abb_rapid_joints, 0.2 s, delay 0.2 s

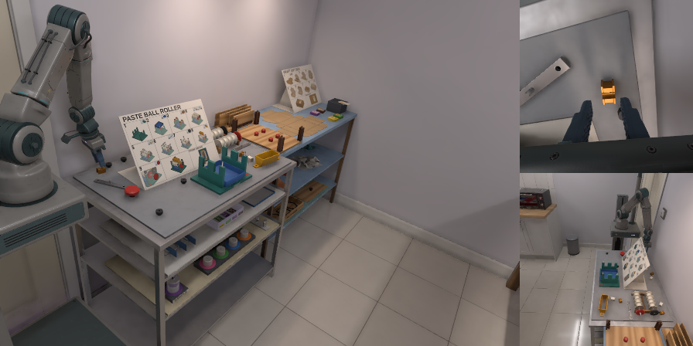R joints -22 41 16 126 -75 19 -65, 428 220 65, 20 -3 -98, 15 99 0, 35. Torso joints 594. Base. Camera -297 -1006 804, 74 46 -48, 58 -81 12
MoveAbsJ [-21.6,40.6,15.7,126.3,-75.4,18.6,-65.1], vmax, fine, tool0;
g_MoveTo 35.4;
Set_torso [593.5];
Set_base [0.0,0.0,0.0];

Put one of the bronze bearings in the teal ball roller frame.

MoveAbsJ [-21.8,41.5,15.4,125.5,-76.0,18.6,-65.5], vmax, fine, tool0;
